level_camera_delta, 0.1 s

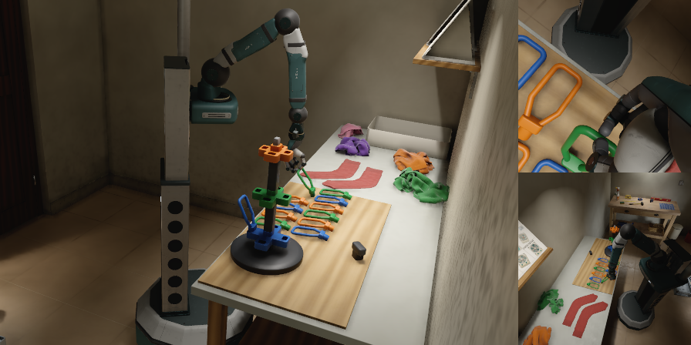R 222 761 1848, 55 78 -30, -68 62 39, 0, tips 18 35 107, 19 54 108, 6 45 63. Base. Camera 1727, 3 39 92, 100 -7 0

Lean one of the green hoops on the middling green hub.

R499490498500504502500t501508496i501493497m500500500 B500500500
